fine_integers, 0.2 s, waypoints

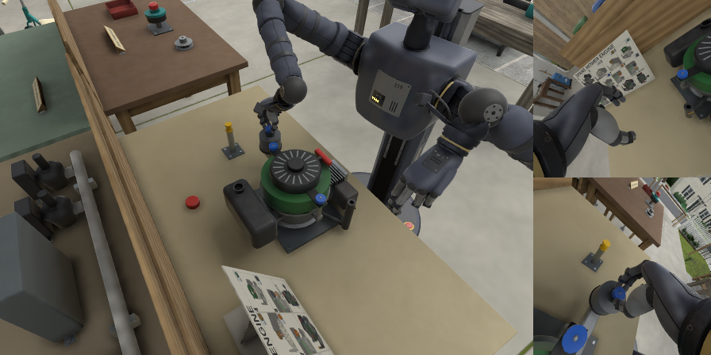R 449 -198 942, 0 0 -100, -8 -100 0, 19, tips 14 29 124, 24 64 125, 6 63 125, -10 42 56, -22 42 51. L 460 300 1072, 0 0 -100, -100 1 0, 63, tips 15 -8 124, 24 -85 125, 6 -85 125, -10 -40 66, -21 -39 60. Base. Camera 932 451 1639, -37 -53 -76, -78 62 -4
44896,-19795,94223,31351,-1268,26,1937,1364,2895,12368,2397,6368,12530,550,6296,12483,-1013,4248,5599,-2189,4174,5111,46000,29987,107176,22055,-22309,-30,6259,1486,-773,12428,2407,-8536,12544,626,-8527,12549,-961,-3986,6561,-2146,-3908,5956,0,0,0

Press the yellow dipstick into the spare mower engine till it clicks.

44923,-19764,94219,31401,-1405,-66,2717,1402,2417,12376,2418,6829,12529,548,6748,12498,-1024,4271,5572,-2131,4119,5159,46039,29907,107201,22051,-22311,-30,6261,1493,-773,12427,2404,-8553,12544,621,-8600,12549,-965,-3996,6462,-2122,-3896,5839,-9,0,-8
